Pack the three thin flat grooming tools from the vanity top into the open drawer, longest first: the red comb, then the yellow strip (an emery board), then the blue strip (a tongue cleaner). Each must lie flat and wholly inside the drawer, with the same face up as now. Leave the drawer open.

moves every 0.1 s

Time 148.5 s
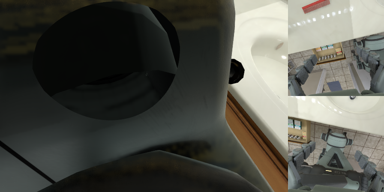C569 R555493272500600500539500408116e574447190 L534503373500600500538500408116e455462349 E568569

hold
E490490
E467466
E441439
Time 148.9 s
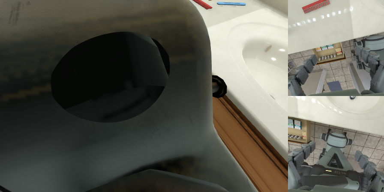C566 R553494274500600500543500410116e576448193 L528504374500600500543500410116e450463346 E565566

E428425
E436434
hold
hold
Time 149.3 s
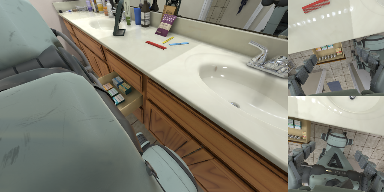C549 R540499282500600500566500425116e584453211 L488509372500600500566500425116e421468324 E549549

hold
hold
hold
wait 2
L503503505500497500460
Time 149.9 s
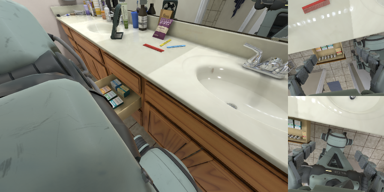C549 R540499283500600500567500426116e585453212 L487509372500600500567500426116e420468323 E548549

L506506511500493500460
L509510516500488500460
L510513519500485500500
L511514521500483500460
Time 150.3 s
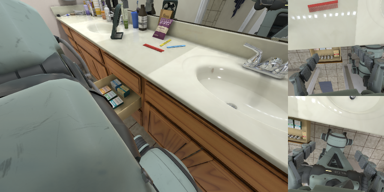C549 R540499283500600500567500426116e585453212 L491514379500600499580500441101e425466325 E548549

L512513521501482500460
L512513520501482499461
L511513519501482499500
L510513519501482500500e514504511
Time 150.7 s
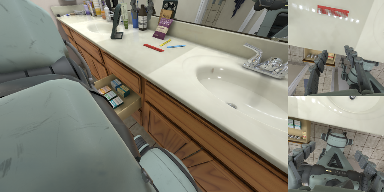C549 R540499283500600500567500426116e585453212 L496520388500600500594500466055e434465329 E548549

L509513518500482500500e512507513
L509513518500482499500
L510513517501482499500e513506511
L509513516501482500500e511509512
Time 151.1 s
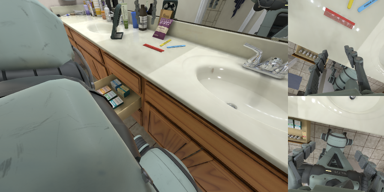C549 R540499283500600500567500426116e585453212 L500525395500600500599500490055e440468335 E548549

L508514517500481500500e513507511
L509514517500481500500e514506510
L510514516501482500500e512510511
L509514515501482500500e512510510
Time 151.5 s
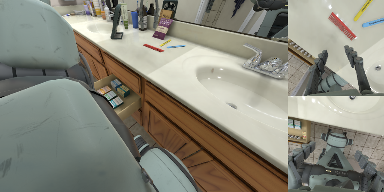C549 R540499283500600500567500426116e585453212 L504531403500600500598500519055e446472340 E548549

L508516516500482499500e515507508
L509516516500482499500e515507509
L509517516501482500500e513512511
L509519517501482500500e514513511
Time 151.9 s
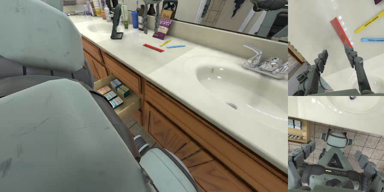C549 R540499283500600500567500426116e585453212 L508540411500600500587500549055e453476344 E548549

L509520517500482500500e516513509
L509520516501483500500e515513509
L507520514501485500500e511515509
L506516511500489499500
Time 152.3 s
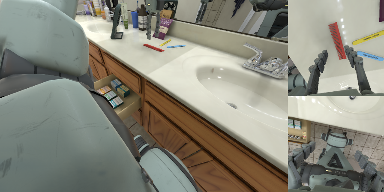C549 R540499283500600500567500426116e585453212 L511548417500600500572501569055e460482349 E548549

L504512508500492499500
L502506504501496500500
hold
hold
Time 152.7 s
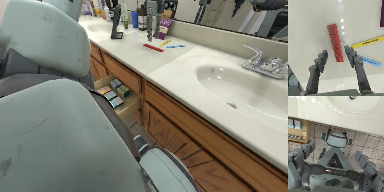C549 R540499283500600500567500426116e585453212 L512551419500600500568500573055e462484350 E548549

L501504499502500501500
L502510499503500504500
L503513499505500506500
L503515499507500507500
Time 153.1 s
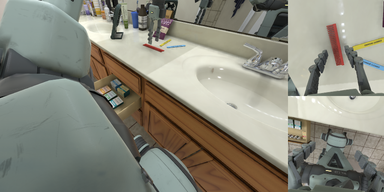C549 R540499283500600500567500426116e585453212 L513555419494600505569500573055e464483350 E548549

L502516499507499507500
L501515499506499506500e504500500
L500513500504500504500e500504502
L500510500502500502473e498506503
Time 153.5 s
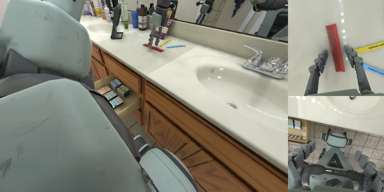C549 R540499283500600500567500426116e585453212 L513561418485598514568500573055e465483350 E548549

L500508500
L500508500
hold
hold
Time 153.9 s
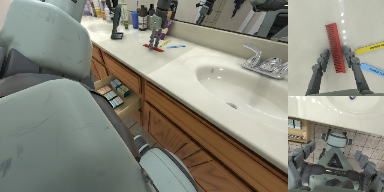C549 R540499283500600500567500426116e585453212 L514563419485598514568500574044e465484351 E548549

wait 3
L500506501500500500495
hold
hold
L499497501
L496487499
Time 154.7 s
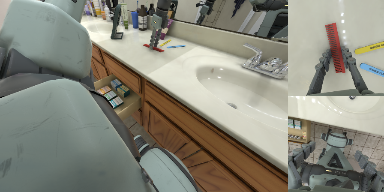C549 R540499283500600500567500426116e585453212 L513562418484598514568500573032e465484350 E548549

L487474493500501500500
L478468486500502500500
L467474480
L458485476499502500500
